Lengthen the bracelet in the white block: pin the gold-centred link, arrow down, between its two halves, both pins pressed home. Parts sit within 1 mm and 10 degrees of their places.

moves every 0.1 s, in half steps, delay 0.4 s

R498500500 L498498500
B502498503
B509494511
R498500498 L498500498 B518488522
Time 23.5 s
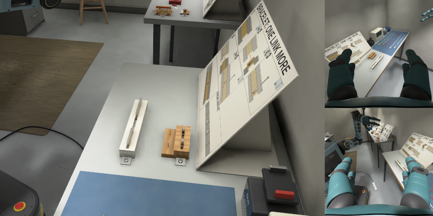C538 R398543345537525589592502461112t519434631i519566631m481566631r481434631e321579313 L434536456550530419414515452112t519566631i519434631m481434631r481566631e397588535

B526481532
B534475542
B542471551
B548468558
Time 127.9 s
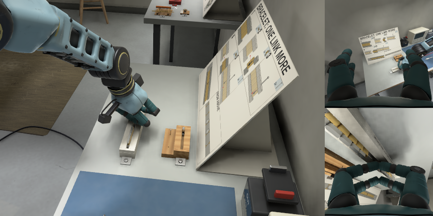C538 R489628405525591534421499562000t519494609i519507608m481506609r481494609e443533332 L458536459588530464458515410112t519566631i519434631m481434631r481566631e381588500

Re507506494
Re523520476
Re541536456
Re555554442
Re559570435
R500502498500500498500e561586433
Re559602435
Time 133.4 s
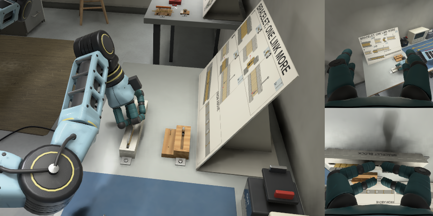C538 R488628401542591499503500600009t519486608i519512607m481511607r481488608e457600328 L458536459588530464458515410112t519566631i519434631m481434631r481566631e382588500

R512478508499472523500
R514486509498466527500
R516490509496462530500
R517492511496460530500
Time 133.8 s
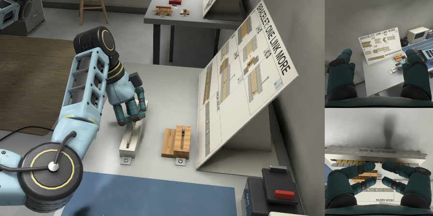C538 R489625401541591500502500600011t519486609i519513609m481514609r481486609e457598329 L458536459588530464458515410112t519566631i519434631m481434631r481566631e382588500

R515496513494460528500
R516496515494460526500
R514498517492458527500e496454544
R514498517491460523500e492452545
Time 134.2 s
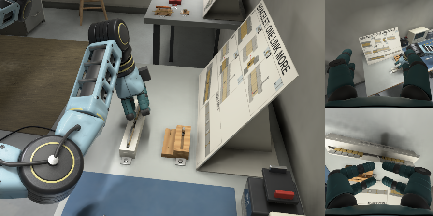C538 R491622402528596504486500599011t519486609i519514609m481514609r481486609e458595330 L458536459588530464458515410112t519566631i519434631m481434631r481566631e382588500

R511500512493472516500e493458534
Re494478520
hold
hold
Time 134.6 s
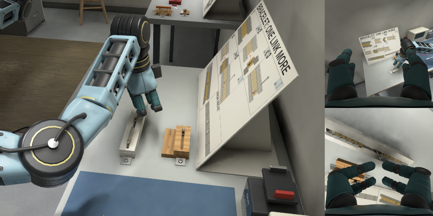C538 R493622405512599504464500593011t519486609i519514609m481514609r481486609e458590335 L458536459588530464458515410112t519566631i519434631m481434631r481566631e382588500

hold
hold
hold
hold
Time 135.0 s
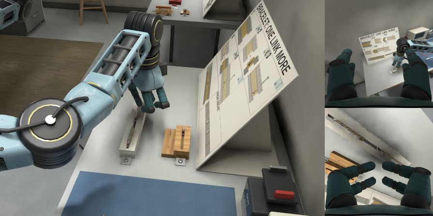C538 R495622407504600502453500588011t519486609i519514609m481514609r481486609e457585340 L458536459588530464458515410112t519566631i519434631m481434631r481566631e382588500

R497498497
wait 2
R495496503508494488500t500494500i500506500m500506500r500494500
R490496509515490474500t500491500i500510500m500509500r500491500
R487496513523486464500i500509500
R485496514526484459500
R485496514528484459500
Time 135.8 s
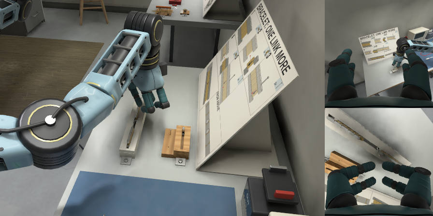C538 R495622407505600502453500588011t519486609i519514609m481514609r481486609e457585339 L458536459588530464458515410112t519566631i519434631m481434631r481566631e382588500

R484500512528486459500
R486502511529486458500
R486504509529488458500
R485508507529488458500
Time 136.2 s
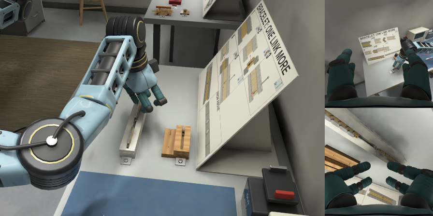C538 R493621409522596514447500585029t519477609i519523609m481522609r481478609e459589332 L458536459588530463458515410112t519566631i519434631m481434631r481566631e382588500

R485510507530490460500
R489514505522492472500
R492514502
R496510499
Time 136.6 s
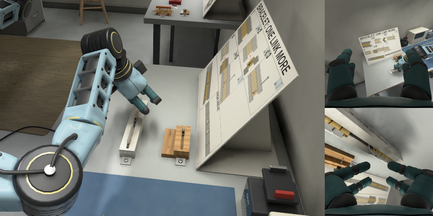C538 R492622412542586530441500581030t519477609i519523609m481523609r481477609e459595323 L458536459588530463458515410112t519566631i519434631m481434631r481566631e382588500

hold
hold
R498500498
R498500498
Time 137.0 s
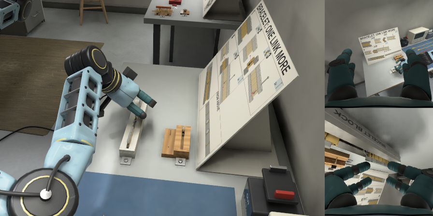C538 R491624413552575541438500579030t519477609i519523609m481523609r481477609e458600316 L458536459588530464458515410112t519566631i519434631m481434631r481566631e382588500

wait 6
R498502498
R498504498
R498506498
R498506498
R500506498
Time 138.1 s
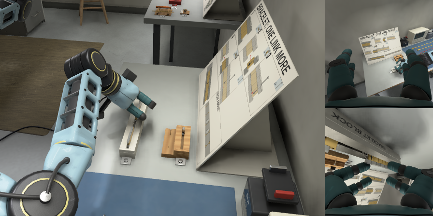C538 R491624413552575541438500578030t519477609i519523609m481523609r481477609e458601316 L458536459588530464458515410112t519566631i519434631m481434631r481566631e382588500

R499504496
R499502496502496500500
R497502495502490500500
R497500495502484500500t500499501
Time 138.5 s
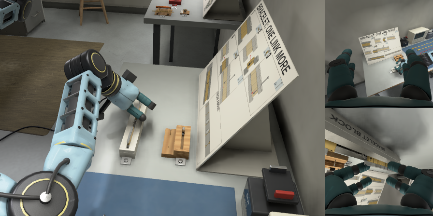C538 R491625413552575541438500578030t519477609i519523609m481523609r481477609e458601316 L458536459588530464458515410112t519566631i519434631m481434631r481566631e382588500

R496500493500480500500
R496500493500478500500
R496500493500478500500
R499500494500484500500
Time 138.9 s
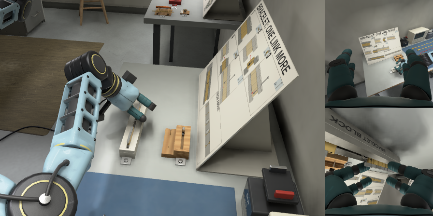C538 R491626413551575542437500577030t519478608i519523609m481523609r481477609e458601315 L458536459588530464458515410112t519566631i519434631m481434631r481566631e382588500

R499500496502490500500
hold
hold
Rt500498502
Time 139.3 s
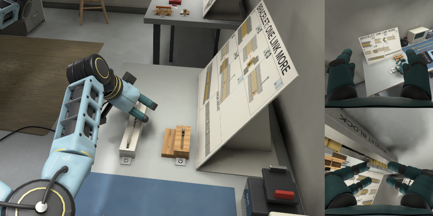C538 R490626412547575548429500570030t519478609i519523609m481523609r481477609e458601312 L458536459588530464458515410112t519566631i519434631m481434631r481566631e382588500

hold
hold
R500498498503506495500
R500494500508512492500t500498501
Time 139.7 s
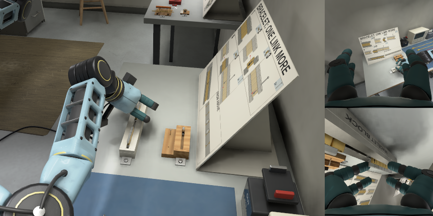C538 R490626412545574550426500567030t519477609i519523609m481523609r481477609e457601310 L458536459588530464458515410112t519566631i519434631m481434631r481566631e382588500

R500492502515518486500
R498490502518522481500
R498492500520522479500t500500499
R496492501518520479500t500501499
R498498498513514485500
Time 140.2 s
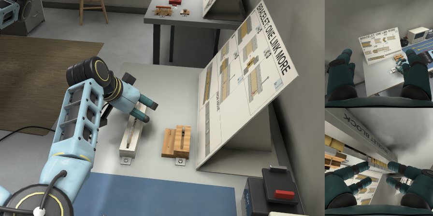C538 R490625412548572550428500569031t519476610i519523609m481523609r481477609e457602310 L458536459588530464458515410112t519566631i519434631m481434631r481566631e382588500

R498502498508508490500
R498506498t500501500
R498506498
R497502497502496500500
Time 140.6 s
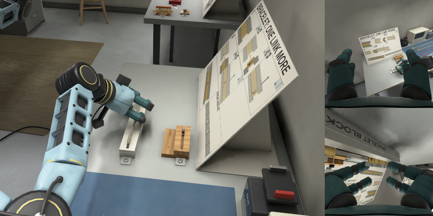C538 R491624413560562550436500577031t519476609i519523609m481523609r481477609e456605310 L458536459588530464458515410112t519566631i519434631m481434631r481566631e382588500

R497502497500490500500
R499502494500486500500
R499502494500484500500
R499502494500484500500
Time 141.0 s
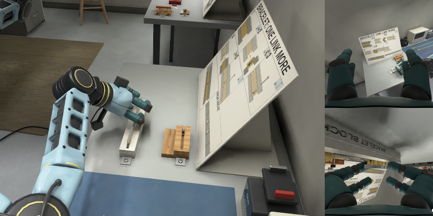C538 R491624413563559550438500579030t519477609i519523609m481523609r481477609e455607310 L458536459588530464458515410112t519566631i519434631m481434631r481566631e382588500

R498502492502484500500
R499500494502486500500e502490481
Rt500498501
hold
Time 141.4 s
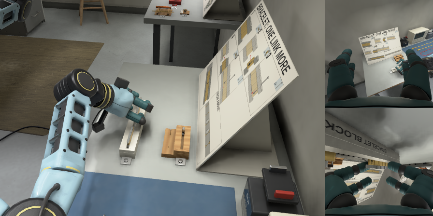C538 R490624412560559554433500574029t519478609i519523609m481523609r481477609e455606308 L458536459588530464458515410112t519566631i519434631m481434631r481566631e382588500

hold
Rt500498501
R500500498500500500500
Rt500498501
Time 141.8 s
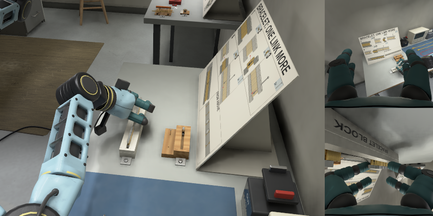C538 R490624412556559558428500570029t519478609i519523609m481523609r481477609e455605305 L458536459588530464458515410112t519566631i519434631m481434631r481566631e382588500

R500498498500504500500
R500494500500508500500
R500494502500516500500
R501494504500522500500
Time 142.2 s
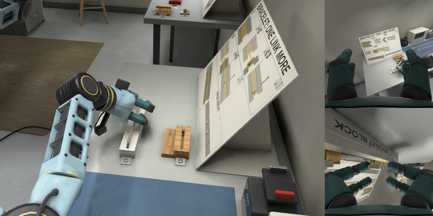C538 R490624412556559558428500569030t519477609i519523609m481523609r481477609e455605304 L458536459588530464458515410112t519566631i519434631m481434631r481566631e382588500

R500498502500522500500t500501500
R498500500500516500500
R500504498
R500506498
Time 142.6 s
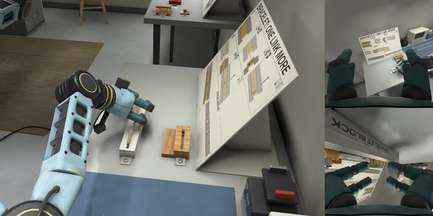C538 R490624412559559555431500573031t519476610i519523609m481523609r481477609e455605306 L458536459588530464458515410112t519566631i519434631m481434631r481566631e382588500

hold
R499502496500498500500
R499502494500496500500
R501502494502494500500
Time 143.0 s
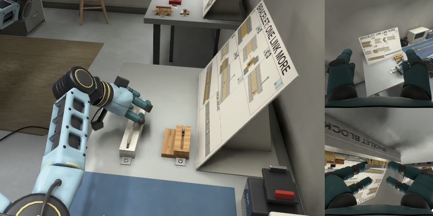C538 R491624412563559550438500578030t519477610i519523609m481523609r481477609e455606309 L458536459588530464458515410112t519566631i519434631m481434631r481566631e382588500

R501502494502492500500
R500502492
R502502491500492500500t500499500i500499500
hold
hold
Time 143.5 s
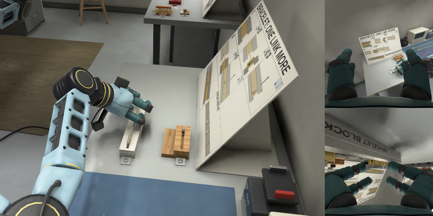C538 R491624412563559551437500577030t519477609i519523609m481523609r481477609e455606309 L458536459588530464458515410112t519566631i519434631m481434631r481566631e382588500

hold
R499502496500498500500
hold
hold
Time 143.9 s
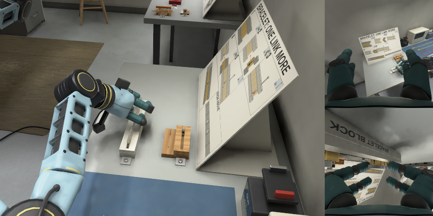C538 R491624412561559554434500575030t519477609i519523609m481523609r481477609e455606307 L458536459588530464458515410112t519566631i519434631m481434631r481566631e382588500

hold
hold
hold
R501502496
